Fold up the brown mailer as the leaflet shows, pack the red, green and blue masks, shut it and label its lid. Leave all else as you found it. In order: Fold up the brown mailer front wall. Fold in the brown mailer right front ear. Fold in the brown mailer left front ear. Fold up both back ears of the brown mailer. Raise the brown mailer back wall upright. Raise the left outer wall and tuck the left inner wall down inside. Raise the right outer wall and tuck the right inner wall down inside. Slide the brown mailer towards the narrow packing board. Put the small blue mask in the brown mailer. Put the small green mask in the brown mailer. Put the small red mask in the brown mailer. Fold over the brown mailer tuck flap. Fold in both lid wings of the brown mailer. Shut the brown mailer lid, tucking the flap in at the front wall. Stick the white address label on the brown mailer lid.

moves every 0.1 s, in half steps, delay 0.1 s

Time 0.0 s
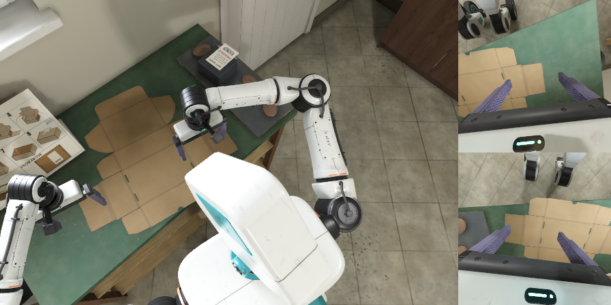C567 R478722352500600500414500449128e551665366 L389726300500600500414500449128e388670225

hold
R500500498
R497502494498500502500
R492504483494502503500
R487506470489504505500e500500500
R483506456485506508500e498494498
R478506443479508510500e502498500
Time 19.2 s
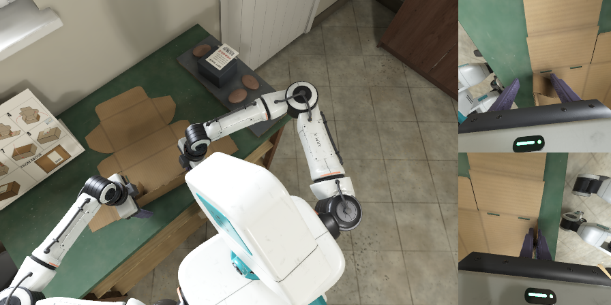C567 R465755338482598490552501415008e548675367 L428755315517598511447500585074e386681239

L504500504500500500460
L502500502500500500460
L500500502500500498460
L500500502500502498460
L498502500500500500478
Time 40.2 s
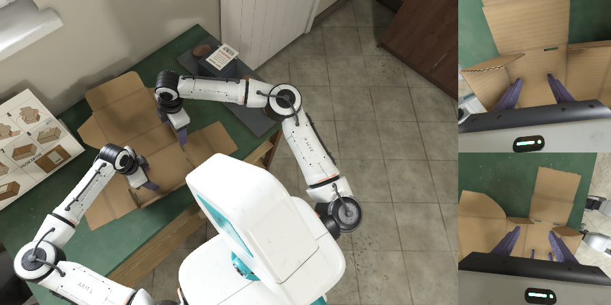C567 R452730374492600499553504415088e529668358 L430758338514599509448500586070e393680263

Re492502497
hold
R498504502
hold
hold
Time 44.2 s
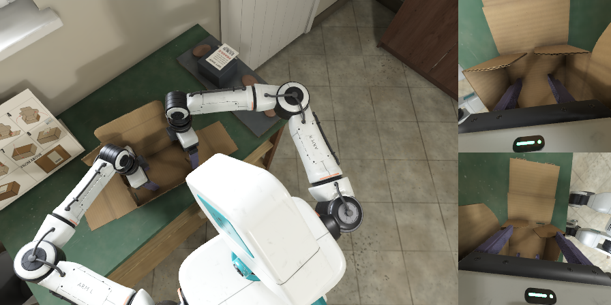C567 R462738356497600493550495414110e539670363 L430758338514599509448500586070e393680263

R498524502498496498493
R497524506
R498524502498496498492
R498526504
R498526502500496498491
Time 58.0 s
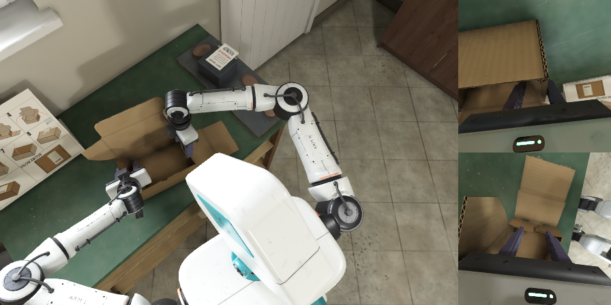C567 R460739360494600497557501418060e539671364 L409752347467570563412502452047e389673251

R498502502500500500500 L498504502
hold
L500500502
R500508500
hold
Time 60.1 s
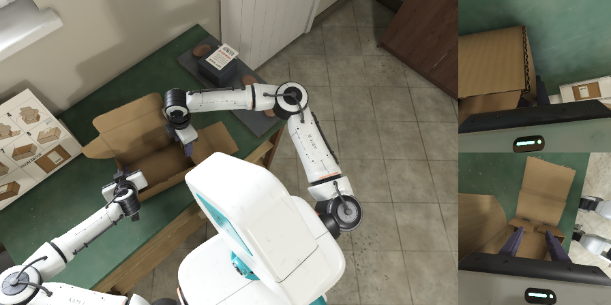C567 R460739360494600498557501418060e539671363 L405754345466570562412500452008e388675248

hold
R502516500 L502500502500500500497
R502524500
R502532500
R502538500 L502502502
R502538500 L502502498508500505508
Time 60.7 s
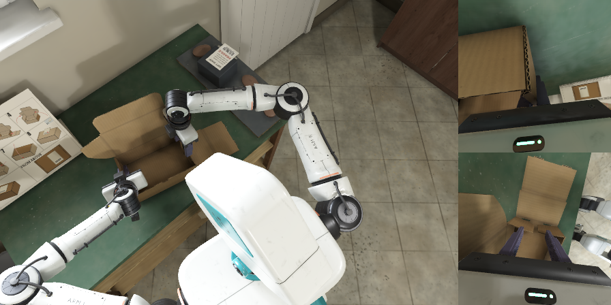C567 R460739360493600498557503418059e539671364 L405754345466570562412500452008e389674248

L503502494515500510500
L502506496515502510500e493536487
L502514498509502509508
L500522498505504509500e496530496
L500528498503502508500
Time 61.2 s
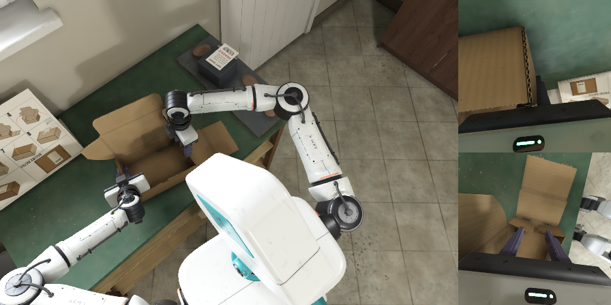C567 R459739360492600498557503418059e539671364 L405753345461563568413498451010e388680247

L500534498503502508500
L498538498505502511512
hold
hold
L494538497
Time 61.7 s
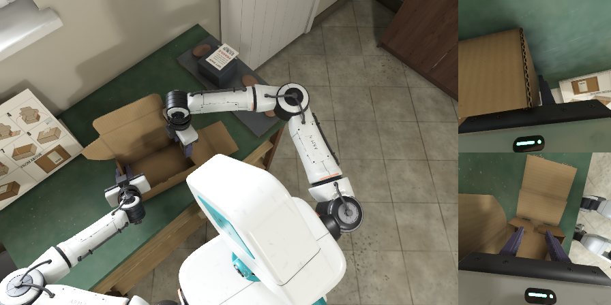C567 R459739360492600498557503418059e539672364 L405754345462563568412497453022e388680247

L494540497509496511500
hold
hold
R508536503
R510534505
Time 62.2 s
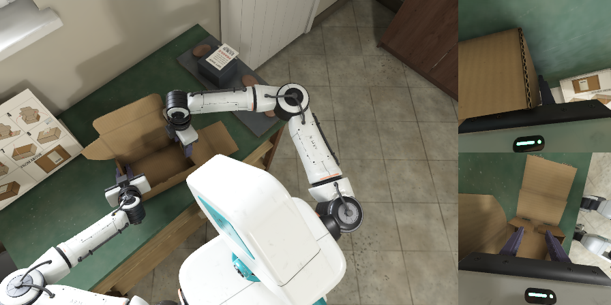C567 R459739360492600498557503418059e539672364 L405753346462562569411496454022e388680247

R513532507 L492544495
R515532508
R515530508
R513528507 L492542495507494507500
R512520505 L494536495506494505500
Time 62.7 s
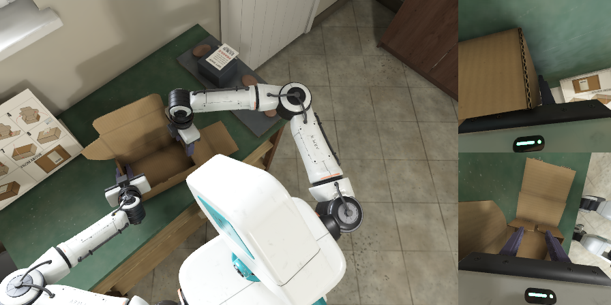C567 R461739361492600498557503418059e541672364 L405753346462562569411496455022e388680247

R508508503 L495528493504492500500
R504496500e498488498 L495518493506492501500
R500486500 L496506496506494503497
R498476500 L498498496506496501496
R504474500498504500497 L498492498504498500500
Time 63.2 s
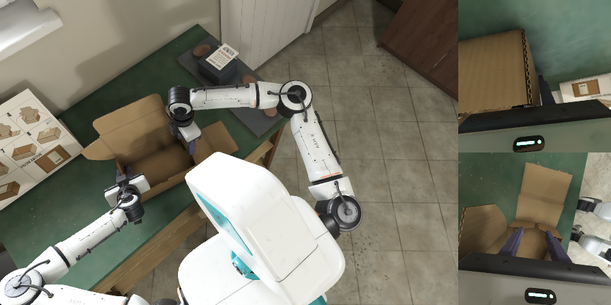C567 R462736362494600497557501418060e541669364 L405754345463564567412499452022e387680246

R528480505498522500500 L500496496
R555490510496540500500 L500498498500500498500
R569494511496550500500 L500500500500500498497
R567496511494552499497e569488511
R563502513494550499500 L500502500500500500497
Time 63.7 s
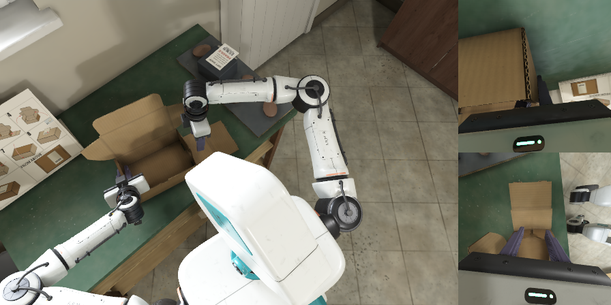C567 R476732364493600496524498403054e556666367 L405753344463564567412500452015e387680245

R561508516494550497497
R554516522496550496500 L500502500500500500497
R548522525498550496497
R543530529500550496500
R541536532501550494497e528502499
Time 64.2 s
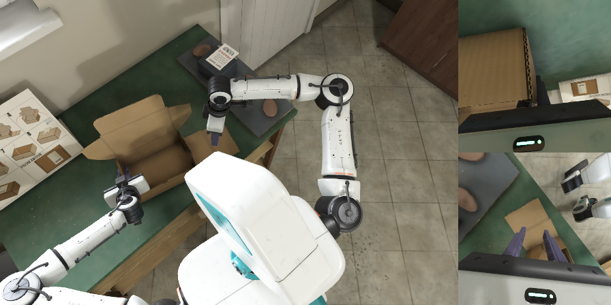C567 R490737370493600497476496403048e570668368 L406753344463564567412500452009e387680245

R537538534499550494500
R534540536499552494497
R534544536501552494500
R534544536500550496497
R534542536500550496500
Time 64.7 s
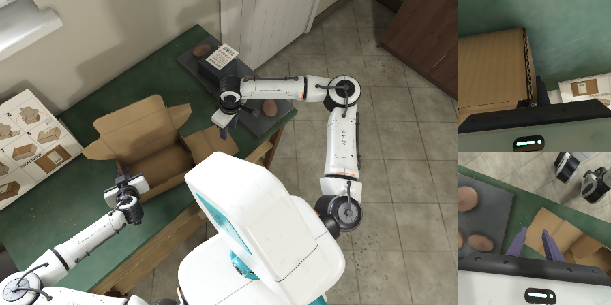C567 R500748380497600499433498426039e575671368 L405753344463564567412500452009e387680245

R533540534501546494497
R520524520500528496500
R507508507502510500497
hold
R500500500500498500497
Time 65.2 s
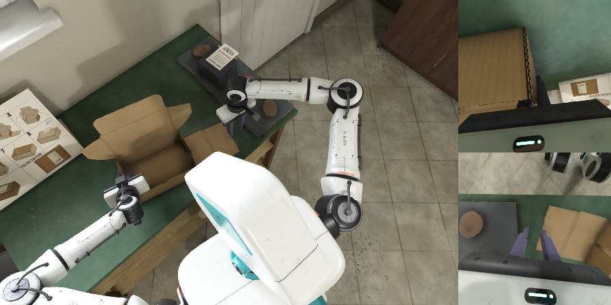C567 R505753384499600500418500443033e578673369 L405753344463564567412500452009e387680245

hold
R498500500500500500497
hold
R500500500500500500497
hold
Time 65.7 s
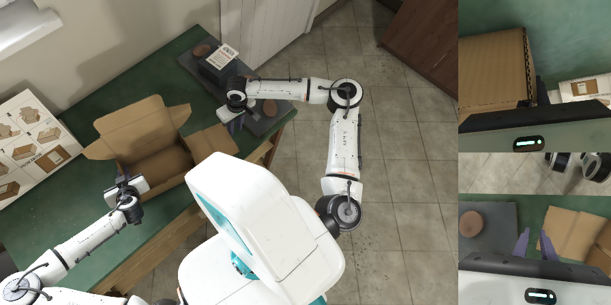C567 R505753384500600500418500443024e577673369 L405753344463564567412500452009e387680245

R500502500500500500497
R500502498
R500500498500500500497 L500500498
hold
R500500500500500500497
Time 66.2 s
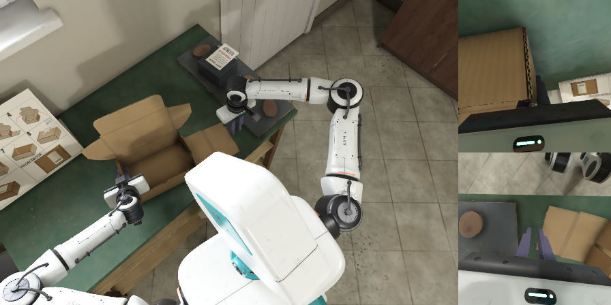C567 R505753384500600500418500443018e577673369 L406753344463564567412500452009e387680245

hold
R502500500500500500497
hold
R500500500500500500497
hold
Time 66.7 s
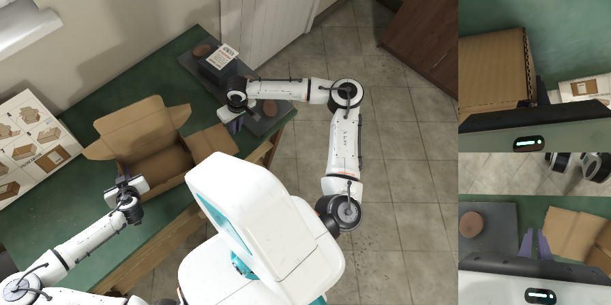C567 R505753384500600500418500443008e578673369 L406753344463564567412500452009e387680245

R500500500500500500497
hold
R490500495e492490499 L500500500500500500497
R458498476498502502500
R428496456498504504500 L500500500500500500507
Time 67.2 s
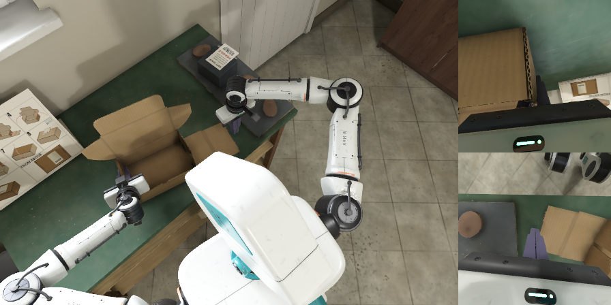C567 R501753382499600499418499443000e574672369 L406753344463564567412500452009e387680245

R417496449498506504500
R413496449498506504500
R413496449498506504500e426492494
R417496449498506504500
R424496456498506504500
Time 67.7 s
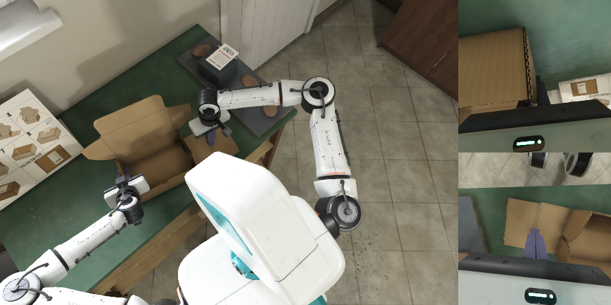C567 R478752368496600497415495448000e554671368 L406753344463564567412500452009e387680245

R436498463498504504500
R455498473
R470498481
R477500486500500502500
hold
